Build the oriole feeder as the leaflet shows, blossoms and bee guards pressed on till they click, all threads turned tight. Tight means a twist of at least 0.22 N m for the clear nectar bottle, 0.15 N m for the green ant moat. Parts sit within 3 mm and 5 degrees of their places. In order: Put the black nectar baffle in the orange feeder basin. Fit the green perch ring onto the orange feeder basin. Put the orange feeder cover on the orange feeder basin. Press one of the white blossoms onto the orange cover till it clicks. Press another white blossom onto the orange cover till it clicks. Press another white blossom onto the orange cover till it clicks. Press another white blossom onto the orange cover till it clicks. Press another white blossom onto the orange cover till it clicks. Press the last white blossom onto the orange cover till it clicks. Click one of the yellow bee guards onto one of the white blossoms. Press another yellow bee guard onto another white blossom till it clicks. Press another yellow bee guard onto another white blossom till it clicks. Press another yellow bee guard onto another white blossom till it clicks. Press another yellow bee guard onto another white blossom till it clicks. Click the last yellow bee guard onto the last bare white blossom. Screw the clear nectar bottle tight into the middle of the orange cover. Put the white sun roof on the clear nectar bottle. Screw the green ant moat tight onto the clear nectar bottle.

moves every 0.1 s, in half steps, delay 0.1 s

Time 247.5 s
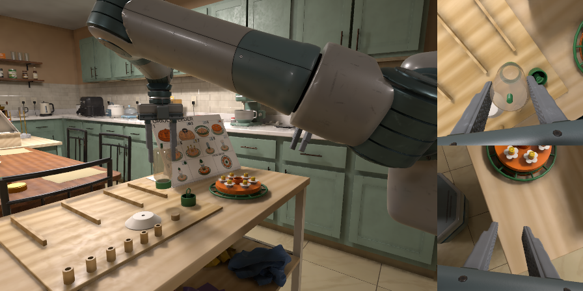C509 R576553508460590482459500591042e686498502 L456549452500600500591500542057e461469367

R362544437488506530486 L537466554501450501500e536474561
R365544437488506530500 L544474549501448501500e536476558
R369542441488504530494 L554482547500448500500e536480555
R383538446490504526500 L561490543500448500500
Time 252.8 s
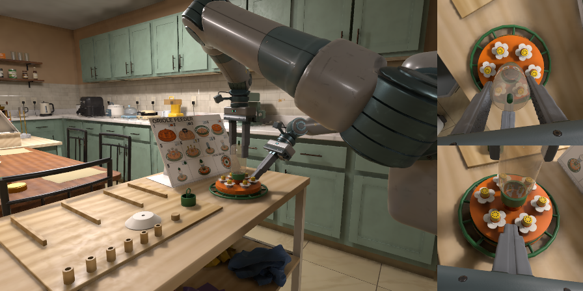C509 R533577491433570474464500593000e663520506 L519553484500600500445500584057e494457407

L499506499
hold
hold
hold
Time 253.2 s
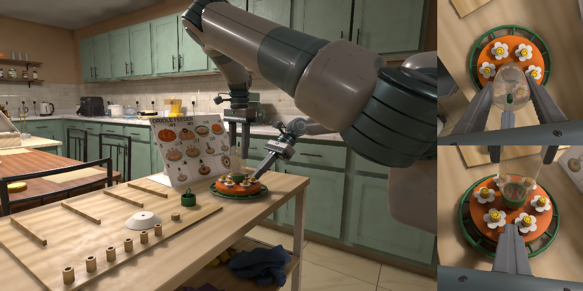C509 R533577491433570474464500593000e663520506 L518554484500600500445500584057e494458407

L500502497
L500504497
L500506497
L500504497500506500500
L501504499501542501500
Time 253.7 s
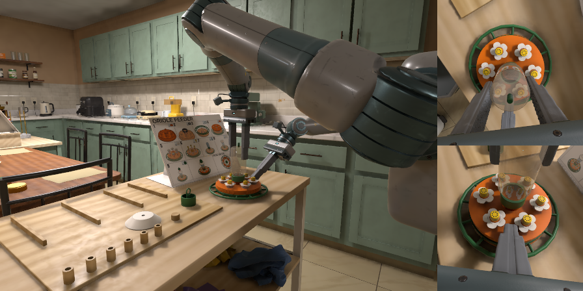C509 R533577491433570474464500593000e663520506 L518555484500600500445501584057e494458407

L500504500501584501500
L500504500501618501500
L500504500501634501500
L500504500500640500500
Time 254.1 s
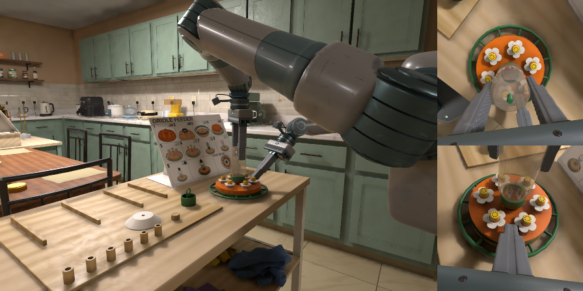C509 R533577491433570475464499593000e663520506 L518555484500600499486501599057e491461407

L500504500501640499500
L500502500501640499500
L501502499501642499500e482534502
L501502499501642499500
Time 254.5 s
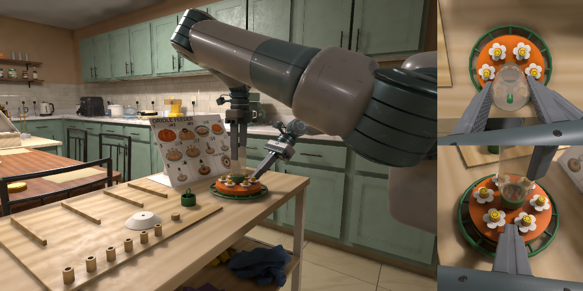C509 R533577491433570475464499593000e663520506 L518555484500600500559501581057e487467407

L501502499500642500500
L501502499500642500500
L501502499500642500500
L501502499500642500500
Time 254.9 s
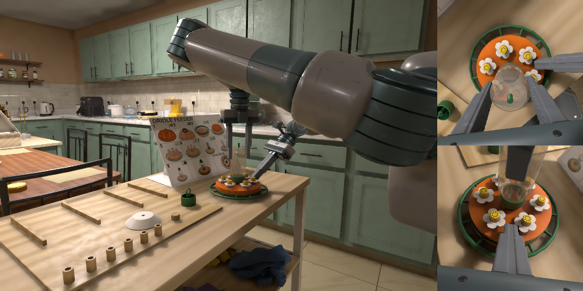C509 R533577491433570475464500593000e663520506 L518555484499600500599501516057e485472407

L501502499500640500500
L501502499500640500500
L501502499500642500500e493528505
L501502499500642500500
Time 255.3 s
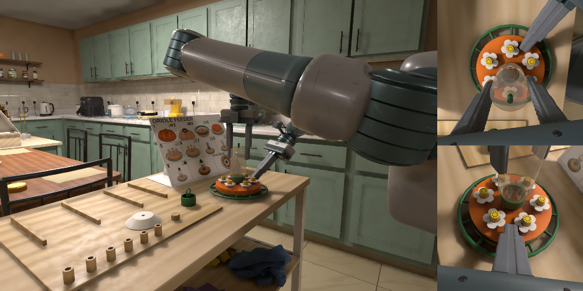C509 R533577491433570475464500593000e663520506 L518555484500600500582500443057e482477407

L501502499500642500500
L501502499500642500500
L501502499500642500500
L501500499500642500500
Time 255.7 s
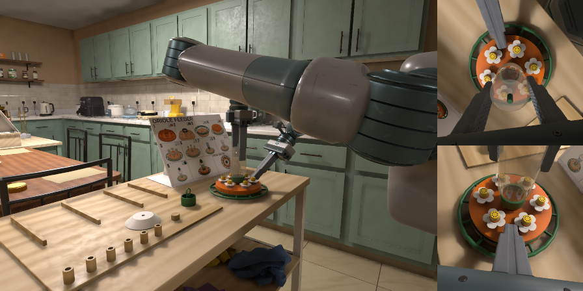C509 R533577491433570475464500593000e663520506 L518555484500600500518500402057e481481407

L501500499500642500500e499522507
L501500499500642500500
L501500499500642500500
L501500499500640500500
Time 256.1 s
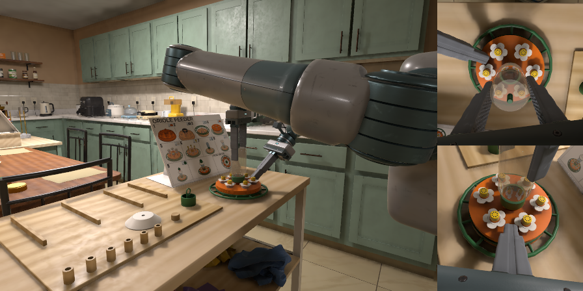C509 R533577491433570474464500593000e663520506 L518555484500600500444500417057e480485408

L501500499500640500500
L501500499500640500500e500518506
L501500499501634501500
L501500499501598501500
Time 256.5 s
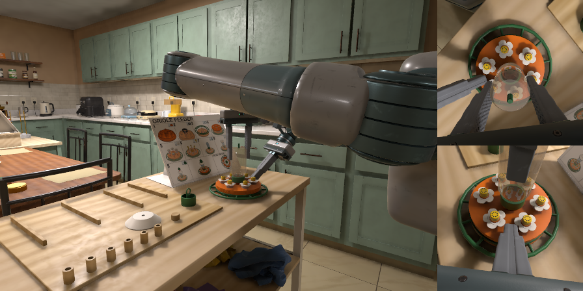C509 R533577491433570474464500593000e663520506 L518556484500600500402500480057e479488408

L501500499501556501500
hold
hold
hold
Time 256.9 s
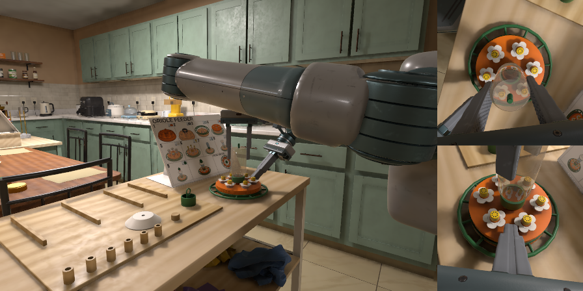C509 R533577491433570475464500593000e663520506 L518556484500600500401500513057e479489408

hold
L499500499501500501512
hold
hold
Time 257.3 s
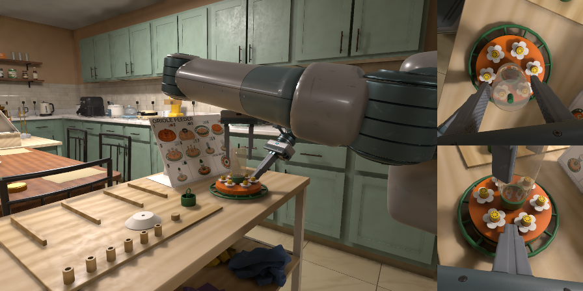C509 R533577491433570475464500593000e663520506 L519556484500600500401500514069e479489408

L499498499500500500500
L499498499500476500500
L501498499500434500500
L501498499500394500500
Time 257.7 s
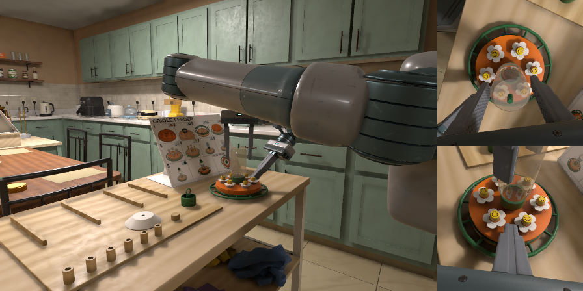C509 R533577491433570475464500593000e663520506 L518556484500600500400500508069e479489408

L501498499500370500500e506482500
L500500497501360499500
L499500499501358499500
L499498499500356500500
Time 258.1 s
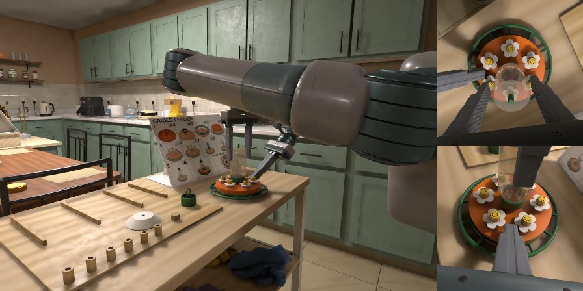C509 R533577491433570474464500593000e663520506 L519556484500600500419500442069e480486408

L499498499500356500500
L501498499500356500500
L500498497500356500500e507482501
L500498497500356500500
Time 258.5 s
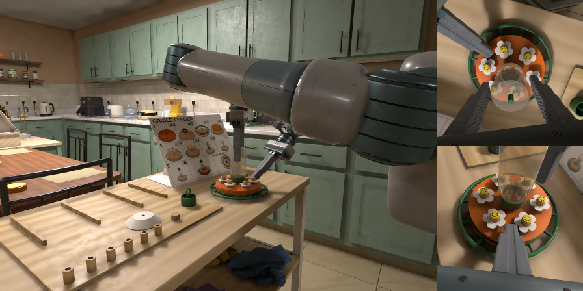C509 R533577491433570474464500593000e663520506 L519556484500600500485500401069e480484408

L500498497501356499500
L500500497503356500500e508476500
L499498499501356501500
L500498500500356500500
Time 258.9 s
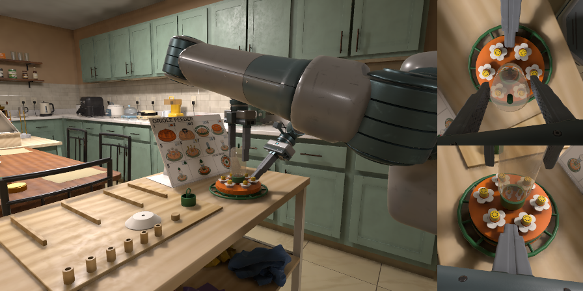C509 R533577491433570474464500593000e663520506 L518556484500600500560500420069e481480407

L500498500500356500500
L501498499501356499500e511476502
L500500497501356499500
L500498497500354500500
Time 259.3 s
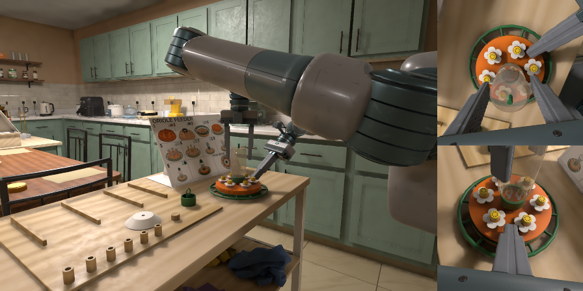C509 R533577491433570474464500593000e663520506 L519556484500600500599500487069e483476407

L500500497500354500500
L499500499500356500500e519472504
L499498499501356501500
L500498497500356500500
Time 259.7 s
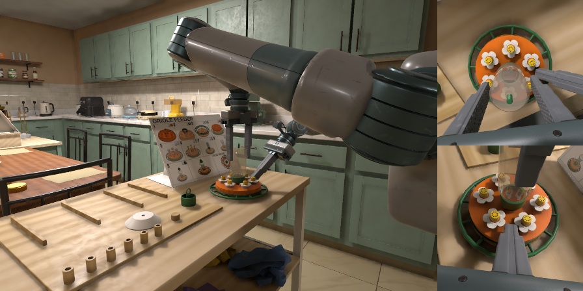C509 R533577491433570474464500593000e663520506 L518556484500600500578500563069e485471407

L500498497500356500500
L499498499500356500500
L499498499500356500500e528464505
L499498499500356500500
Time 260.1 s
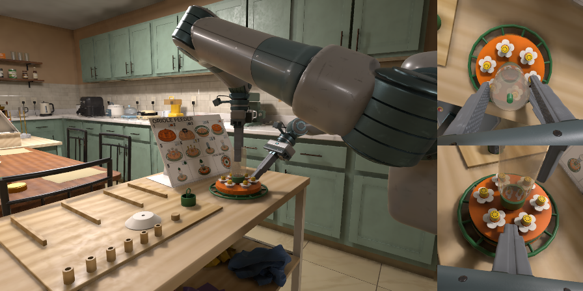C509 R533577491433570474464500593000e663520506 L518556484500600500510500600069e488466407

L501498499500356500500
L500498497500380500500
L499498499501422501500
hold
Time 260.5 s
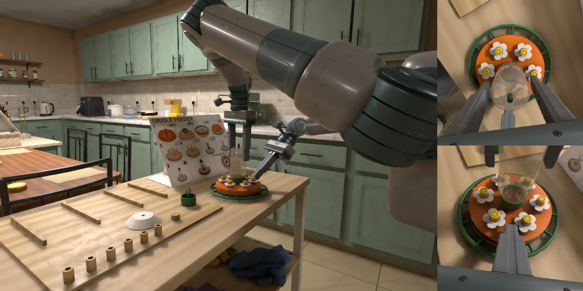C509 R533577491433570474464500593000e663520506 L519556484500600500440500580069e493459408

L499498499500486500500
L500500497500496500484
hold
L500500497
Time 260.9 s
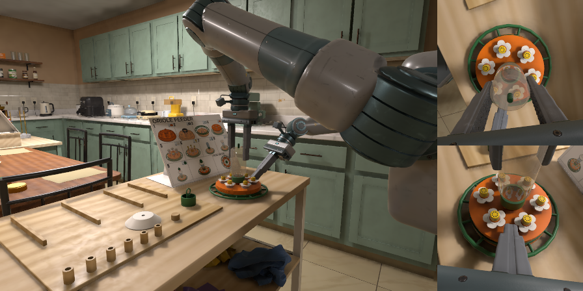C509 R533577491433570474464500593000e663520506 L518556484500600500432500573057e494458408

hold
L500500497500524500500
L500500497500566500500
L500500497500606500500
L500500497500630500500
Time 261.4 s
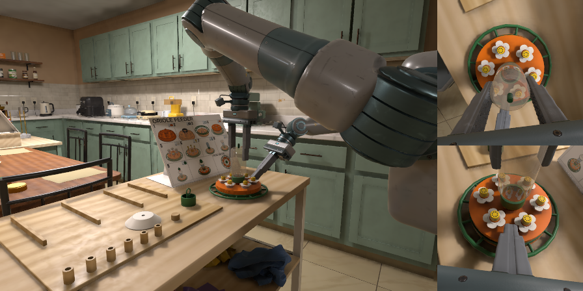C509 R533577491433570474464500593000e663520506 L519556484500600500441500581056e493459407

L499500499500640500500
L499500499500642500500
L499500499500644500500
L499500499500644500500e482540505
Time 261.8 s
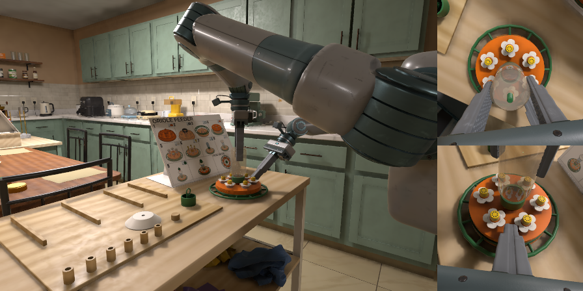C509 R533577491433570474464500593000e663520506 L519556484500600500511500599056e489465407

L499500499500644500500
L499500499500644500500
L500500500500644500500
L500500500500644500500
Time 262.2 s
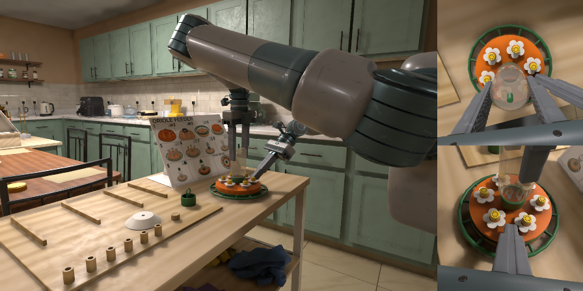C509 R533577491433570475464500593000e663521506 L518556484500600500579500562056e485471407

L500500500500644500500e490532507
L501502499500644500500
L501502499500646500500
L501500499500646500500
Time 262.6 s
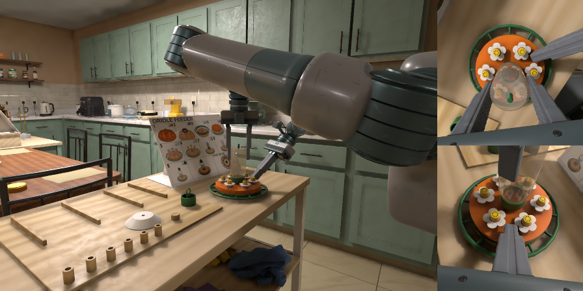C509 R533577491433570475464500593000e663520506 L518556484500600500599500487056e483476407

L501502499500646500500
L501502499500644500500e496526504
L501502499501644501500
L503500497501644501500
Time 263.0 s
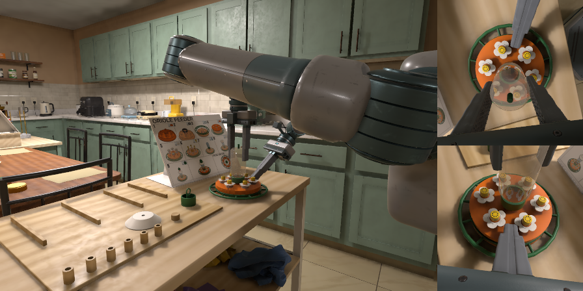C509 R533577491433570475464500593000e663520506 L518556484500600500559500419056e481480407

L503500497501644501500
L503502497500646500500
L503502497500646500500
L501502499500644500500e497520503
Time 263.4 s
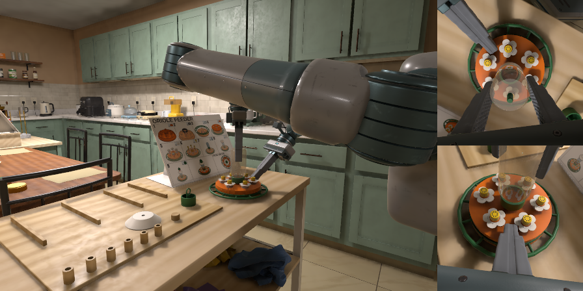C509 R533577491433570474464500593000e663520506 L518556484500600500484500401056e480484408

L503502497500644500500
L503500497500644500500
L503500497500646500500
L503502497500646500500
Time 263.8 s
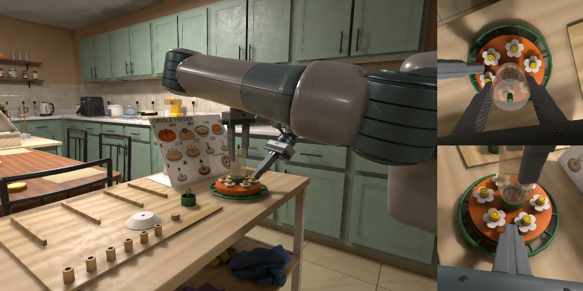C509 R533577491433570475464500593000e663520506 L518556484500600500418500443056e480487408

L501500499500620500500
L501500499500578500500
hold
hold
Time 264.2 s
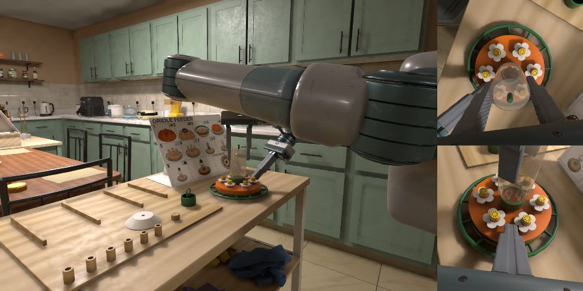C509 R533577491433570475464500593000e663520506 L518556484500600500400500508056e479490408

hold
hold
L500500497501500499512
hold
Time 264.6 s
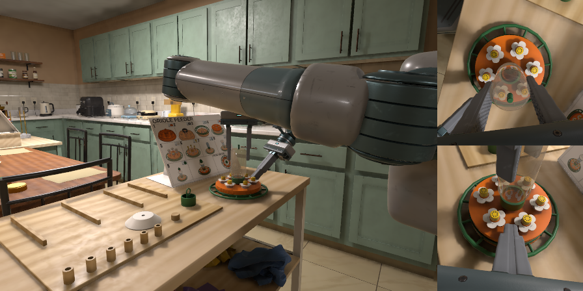C509 R533577491433570475464500593000e663520506 L518556484500600500401500514056e479490409

hold
L499498499500500500500
L500498497500494500500
L501498499500456500500e504488501
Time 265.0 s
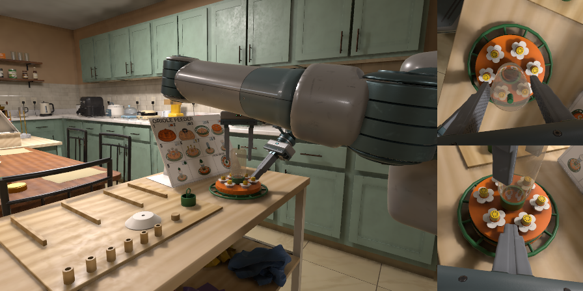C509 R533577491433570475464500593000e663520506 L518557484500600500401500514068e479490408

L501500499500414500500
L499498499500380500500
L499500499500364500500
L499500499500358500500
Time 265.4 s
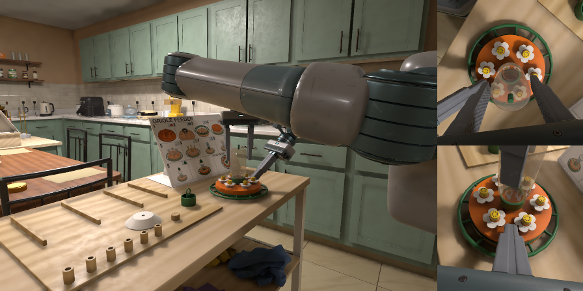C509 R533577491433570474464500593000e663520506 L519556484500600500403500478068e479488408

L501498499500356500500
L501498499500356500500e507482501
L500498497500356500500
L499498499500356500500
